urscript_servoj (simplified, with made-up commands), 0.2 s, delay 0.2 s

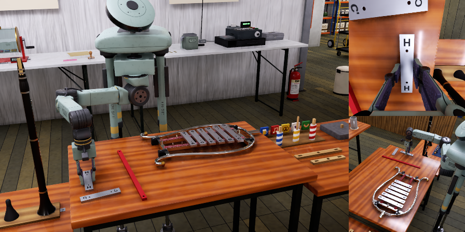R joints 65 96 -86 90 -84 94 13, 748 -187 20, 0 0 -100, 22 -98 0, 29. Torso joints 576. Base. Camera 1964 75 719, -93 6 -35, 8 100 -2
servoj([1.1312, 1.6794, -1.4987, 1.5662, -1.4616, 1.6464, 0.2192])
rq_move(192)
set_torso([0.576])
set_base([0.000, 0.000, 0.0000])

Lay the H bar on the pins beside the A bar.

servoj([1.1280, 1.7274, -1.4554, 1.5569, -1.4144, 1.6903, 0.2233])
rq_move(218)
